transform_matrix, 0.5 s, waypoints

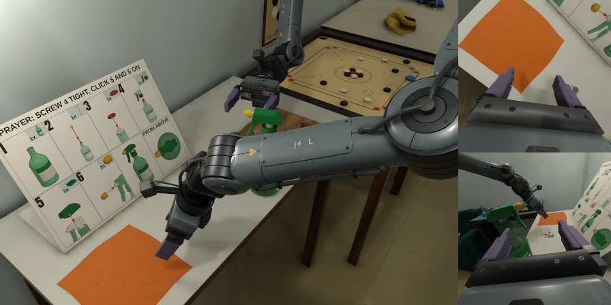R 382 -25 184, 44 90 -4, 89 -44 -4, 92. L 568 277 76, 44 -12 -89, -17 -98 5, 80. Base. Camera 473 793 705, -4 -78 -63, -100 5 0
right matrix: 0.051 0.895 0.443 0.382 0.016 -0.445 0.896 -0.025 0.999 -0.039 -0.037 0.184; gripper: 0.092
left matrix: 0.883 -0.165 0.439 0.568 -0.125 -0.985 -0.120 0.277 0.452 0.051 -0.891 0.076; gripper: 0.080
base: 0.000 0.000 0.000

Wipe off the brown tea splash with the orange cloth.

right matrix: 0.052 0.895 0.442 0.382 0.016 -0.444 0.896 -0.025 0.999 -0.040 -0.037 0.184
left matrix: 0.893 0.074 0.445 0.620 0.065 -0.997 0.035 0.308 0.446 -0.002 -0.895 0.062
